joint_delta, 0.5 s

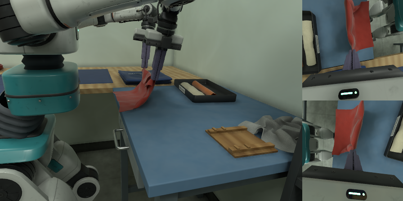R joints 105 22 -96 95 -65 79 -15, 414 -2 939, -12 21 -97, 99 -5 -13, 2. L joints 107 51 -98 97 -65 92 -47, 436 220 948, -14 -20 -97, -99 6 13, 3. Torso joints 290. Base. Camera 163 -715 1087, 30 90 -31, 95 -31 3

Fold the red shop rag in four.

R472477465444451460455503 L450466491429452448444503 B500500500
